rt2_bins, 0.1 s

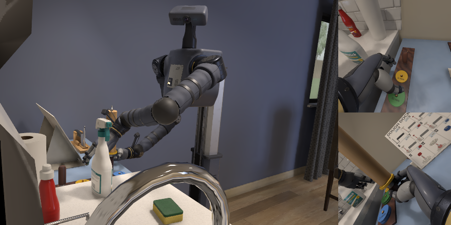R 397 -89 71, 52 85 -3, 85 -51 16, 22, tips 15 28 124, 21 65 126, 6 66 126, -11 63 122, -28 61 109. L 517 35 121, 31 -34 -89, -74 -67 0, 73, tips 15 -2 125, 23 -90 125, 6 -91 125, -10 -40 66, -21 -39 60. Base. Camera 788 1162 535, -48 -86 -17, -88 48 7

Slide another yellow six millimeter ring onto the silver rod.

0 128 128 128 128 128 128 237 128 128 128 128 128 128 128 128 128 128 128 128 128 128 128 132 128 121 129 127 141 60 128 128 128 128 128 128 128 128 128 128 128 128 128 128 128 128 128 128
